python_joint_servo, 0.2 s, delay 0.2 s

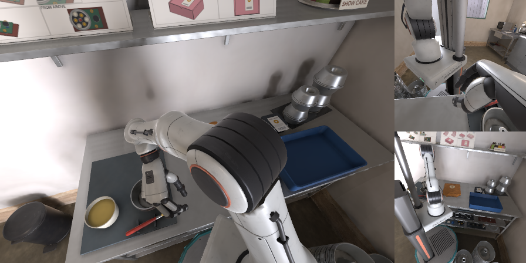R joints -71 29 101 -126 -120 98, 156 326 1022, 15 -50 -85, -94 -35 4, 28, tips 21 42 177, 34 91 178, 9 91 178, -14 57 94, -30 56 85. Torso joints 583. Base. Head 26 50. Camera 9 193 1645, 58 28 -77, 44 -90 0
arm.servo_j([-1.241, 0.503, 1.768, -2.200, -2.094, 1.703])
arm.gripper.move(0.028)
arm.move_thumb(0.021, 0.042, 0.177)
arm.move_index(0.034, 0.091, 0.178)
arm.move_middle(0.009, 0.091, 0.178)
arm.move_ring(-0.014, 0.057, 0.094)
arm.move_little(-0.030, 0.056, 0.085)
torso.move(0.583)
base.move(0.000, 0.000, 0.000)
head.move(0.455, 0.873)

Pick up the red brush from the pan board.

arm.servo_j([-1.553, 0.788, 1.500, -2.064, -2.316, 1.867])
